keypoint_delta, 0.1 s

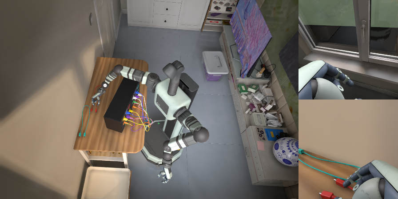R -407 1608 984, 9 66 -74, -99 0 -12, 12, tips 12 22 104, 13 57 105, 6 37 62, -8 34 55. L 158 1423 294, -51 82 -24, -68 -22 70, 15, tips 12 -20 105, 13 -59 106, 6 -37 62, -8 -34 55. Base. Camera 1658, 5 83 55, 100 -5 0

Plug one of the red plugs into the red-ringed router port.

R499501481498510508498510509t500500500i500501500m500500500r500500500 L500500500497499503503501497t500500500m500500501r500500500 B500500500
